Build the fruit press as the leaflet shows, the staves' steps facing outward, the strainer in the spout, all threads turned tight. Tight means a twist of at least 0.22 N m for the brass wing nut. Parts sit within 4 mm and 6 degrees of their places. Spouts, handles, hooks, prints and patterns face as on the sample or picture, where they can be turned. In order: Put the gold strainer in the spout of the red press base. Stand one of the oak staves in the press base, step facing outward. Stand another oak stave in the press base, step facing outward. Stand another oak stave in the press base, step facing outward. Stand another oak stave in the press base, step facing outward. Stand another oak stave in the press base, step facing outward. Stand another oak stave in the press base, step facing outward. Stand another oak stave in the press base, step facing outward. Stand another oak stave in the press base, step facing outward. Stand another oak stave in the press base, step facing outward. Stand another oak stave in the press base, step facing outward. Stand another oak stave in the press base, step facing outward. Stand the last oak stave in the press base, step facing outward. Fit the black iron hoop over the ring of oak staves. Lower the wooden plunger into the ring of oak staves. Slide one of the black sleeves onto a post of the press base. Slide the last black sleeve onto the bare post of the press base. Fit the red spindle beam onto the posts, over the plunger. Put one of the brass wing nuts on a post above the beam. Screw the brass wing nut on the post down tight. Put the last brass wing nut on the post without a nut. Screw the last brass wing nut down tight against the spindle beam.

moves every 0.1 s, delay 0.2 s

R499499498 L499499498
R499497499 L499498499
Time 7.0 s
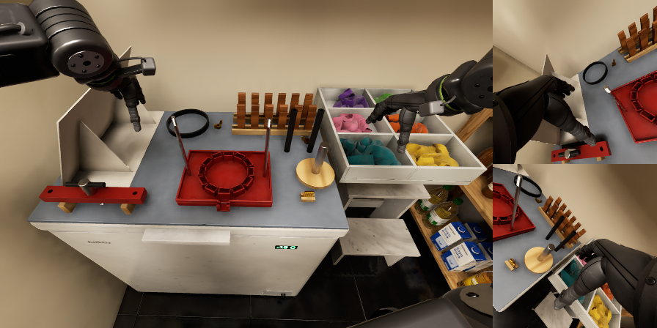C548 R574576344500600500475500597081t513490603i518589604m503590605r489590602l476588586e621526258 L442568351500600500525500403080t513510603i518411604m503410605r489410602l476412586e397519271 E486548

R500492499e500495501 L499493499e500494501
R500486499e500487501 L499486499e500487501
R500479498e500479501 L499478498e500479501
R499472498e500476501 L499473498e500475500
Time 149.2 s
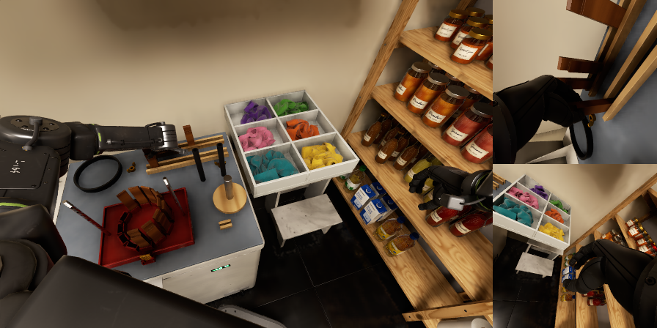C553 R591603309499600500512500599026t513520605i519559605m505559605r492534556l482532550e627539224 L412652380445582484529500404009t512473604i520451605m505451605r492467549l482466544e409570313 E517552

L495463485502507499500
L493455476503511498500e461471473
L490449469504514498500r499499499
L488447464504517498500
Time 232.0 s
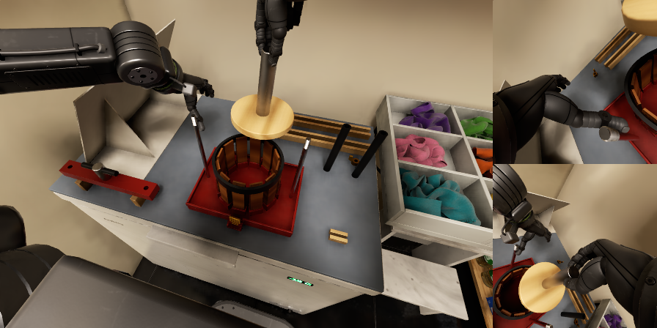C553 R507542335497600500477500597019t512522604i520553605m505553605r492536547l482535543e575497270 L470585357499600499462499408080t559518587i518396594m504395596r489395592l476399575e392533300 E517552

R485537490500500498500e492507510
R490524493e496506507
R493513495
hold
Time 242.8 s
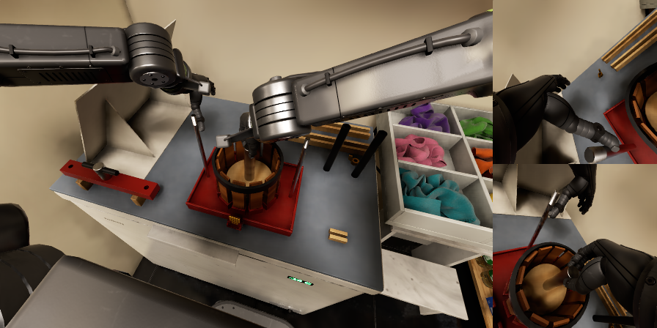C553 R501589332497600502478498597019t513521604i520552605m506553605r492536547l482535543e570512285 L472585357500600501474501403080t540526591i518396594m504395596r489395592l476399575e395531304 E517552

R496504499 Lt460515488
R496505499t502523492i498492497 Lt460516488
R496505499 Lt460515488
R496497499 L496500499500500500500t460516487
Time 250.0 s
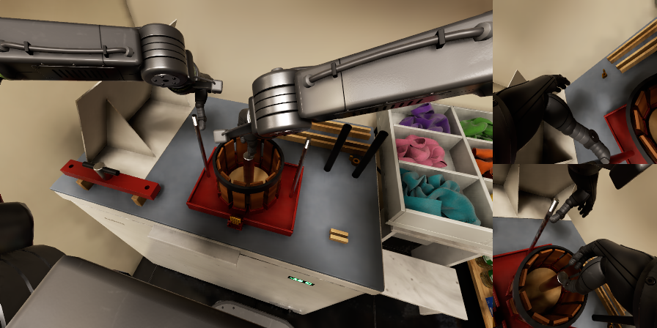C553 R500586331497600501478498597027t512519604i520559605m505559605r492534555l482533549e573513285 L475584358499600502483502401080t526530590i518396594m504395596r489395592l476399575e400529307 E517552

L495500498
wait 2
R499500499
hold
R499500499
hold
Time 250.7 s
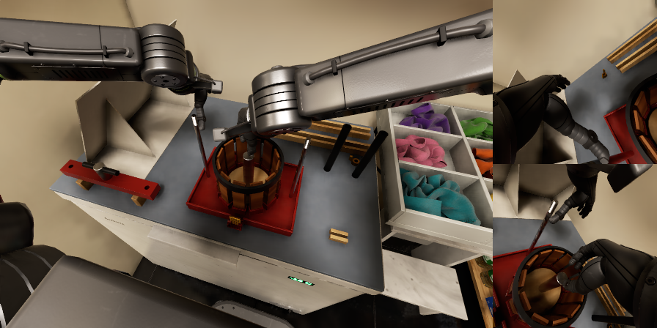C553 R500586331497600501478498597027t512519604i520559605m505559605r492534555l482533550e572512285 L475585358499600502483502401080t525530590i518396594m504395596r489395592l476399575e400529306 E517552

hold
R502499503498502501500t500503500i500497500m500497500
R508498507496505503500t500505500i500495500m500495500e508502498
R521498510491509506500m500495500e519505495
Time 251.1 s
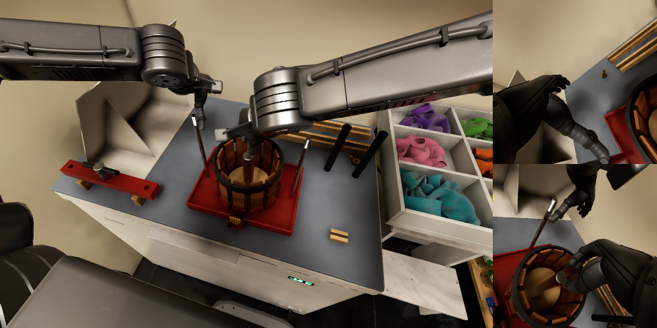C553 R501586331497600501478499597027t512519604i520559605m505559605r492534555l482533550e573513284 L475585358499600502483502401080t525530590i518396594m504395596r489395592l476399575e400529306 E517552

R533498510488512509500t500504500i500495500m500495500e530509492 Lt480509491
R544501506484515511500t500504500i500495500m500495500
R549505502483517512500t500504500i500495500m500495500
R543513501483516510500t500504500i500495500m500495500
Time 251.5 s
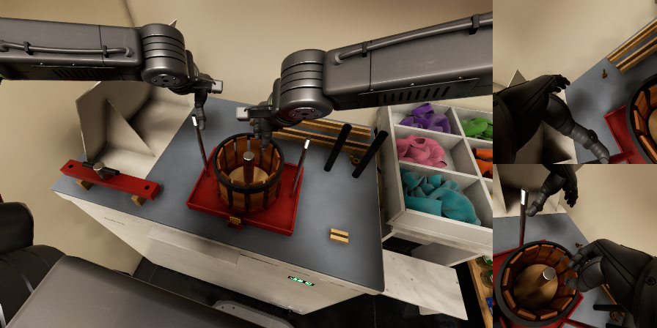C553 R509585334488599490488509599015t513525604i520553605m505553605r492534555l482533550e579514283 L475585358499600502483502401080t525530590i518396594m504395596r489395592l476399575e400529306 E517552

R532521501485514508500t500504500i500495500m500495500
R518526502489510504500t500504500i500495500m500495500
R507527502493507502500t500504500i500494500m500495500e501515506 Lt481509490
R499522501496504500500t500504500m500496500
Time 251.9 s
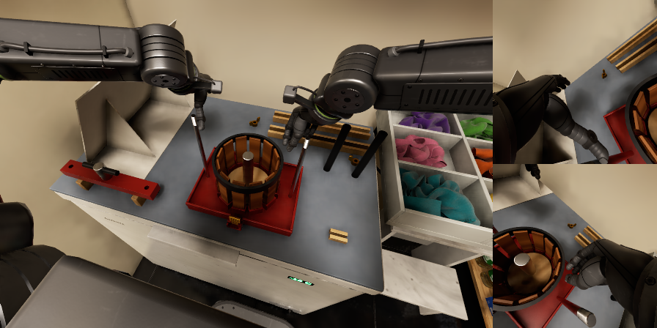C553 R524591335472593475505528596004t513530604i520546606m505546605r492534555l482533550e592521279 L475585358499600502483502401080t524530590i518396594m504395596r489395592l476399575e399529307 E517552

R494516499t500505500
R492509498t500503500
R491504498t500505498i499497499m500497498l501500499 Lt480508491
R492501498t500508497i498496498m499496497r500500498l501500498
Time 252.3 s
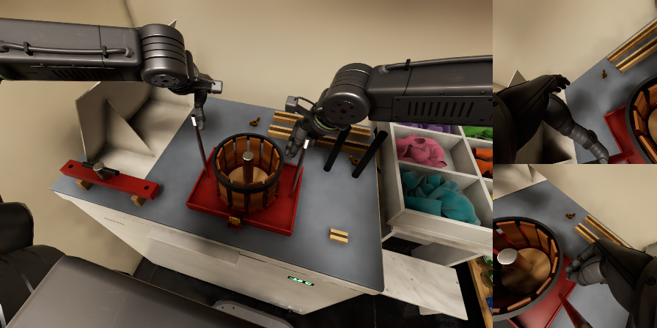C553 R525598335470591471509533594000t513534605i521542606m506542606r492534555l482533550e592525281 L475585358499600502483502401080t524530590i518396594m504395596r489395592l476399575e399529306 E517552

Rt501508497i498496498m499496498
R497498499t500504499i499498499m500498499r500500498l500500498
R500496500r500500498l500500498
R503490500m500498499r500500498
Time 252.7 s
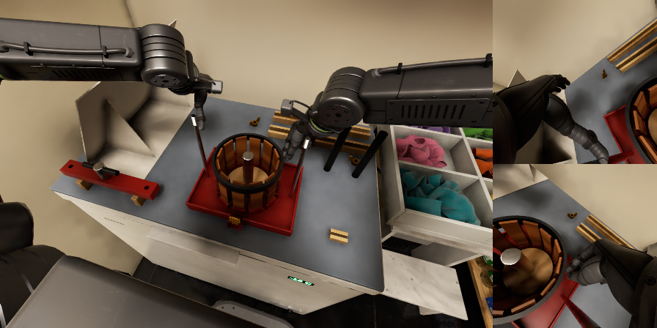C553 R523599335470591471509533594000t512535604i520541605m505541605r492534553l482533548e591526282 L475585358499600502483502401080t524530590i518396594m504395596r489395592l476399575e400529306 E517552

R504484501r500501498l500501499
R503476500l500501499
R502472500
R500475500 Lt480508491
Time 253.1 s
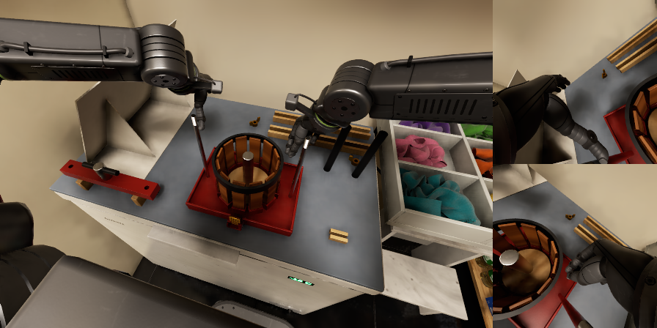C553 R525596335470591471509533594000t512535604i520541605m505542605r492535551l482533546e592525281 L475585358499600502483502401080t524530590i518396594m504395596r489395592l476399575e400529306 E517552

R499481499
hold
R497495499
hold
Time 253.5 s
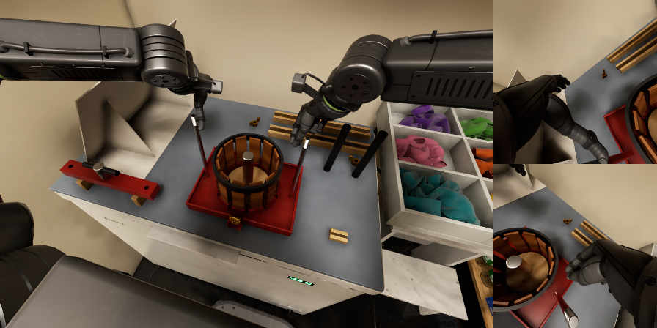C553 R526588336470591471509533594000t512535604i520541605m505542605r492535551l482534546e593522278 L475585358499600502483502401080t524530590i518396594m504395596r489395592l476399575e399529306 E517552

hold
hold
R504497500502499499500 L495493498
R512494501503498497500e507496493 L495483498
R526489502506497495500e513494486 L495467498
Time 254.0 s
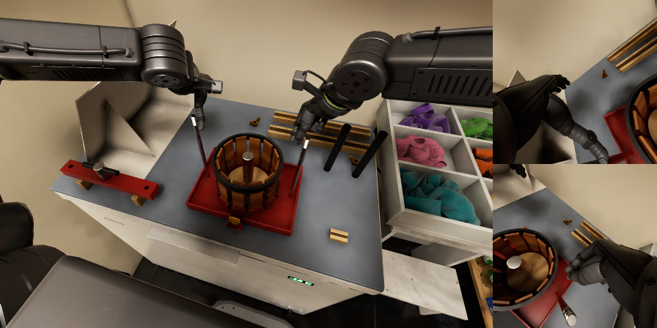C553 R526587336470591471509533594000t512535604i520541605m505542605r492535551l482534546e593522278 L475585358499600502483502401080t524530590i518396594m504395596r489395592l476399575e400529306 E517552

R538485503508495492500e518494481 L495454497t480509490
R550481504510494490500e523495475 L496446496
R557479505511493489500 L498444494t489511489
R562479506512493490500 L502454497t503499503
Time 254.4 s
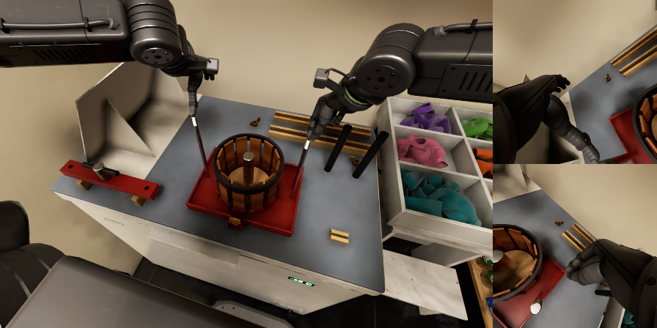C553 R538584337477595477507525597000t512535604i520541605m505542605r492535551l482534546e598520273 L474573358500600502482502402080t508530589i518396594m504395596r489395592l476399575e400527304 E517552

R564481508512493490500 L504468499t507497505e505484496
R561482508512493490500 L503483500t508497505e504488497
R554483506511494491500 Lt505497503
R540485503508495493500
